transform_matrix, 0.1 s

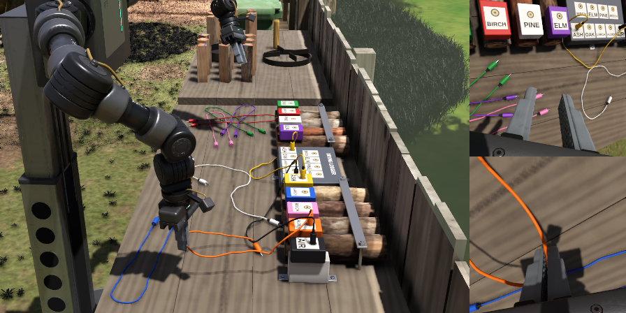R 387 -479 941, 5 4 -100, -30 -95 -6, 3. L 476 403 1146, 34 -41 -85, -32 -90 31, 27. Base. Camera 590 -1634 1701, -6 91 -42, 100 7 0
right matrix: 0.954 -0.296 0.054 0.387 -0.299 -0.954 0.041 -0.479 0.039 -0.055 -0.998 0.941; gripper: 0.003
left matrix: 0.885 -0.320 0.337 0.476 -0.169 -0.897 -0.409 0.403 0.433 0.305 -0.848 1.146; gripper: 0.027
base: 0.000 0.000 0.000

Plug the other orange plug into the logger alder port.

right matrix: 0.925 -0.380 0.023 0.385 -0.380 -0.925 0.018 -0.490 0.014 -0.025 -1.000 0.898; gripper: 0.000
left matrix: 0.886 -0.320 0.336 0.476 -0.169 -0.897 -0.409 0.403 0.433 0.305 -0.848 1.146
base: 0.000 0.000 -0.001
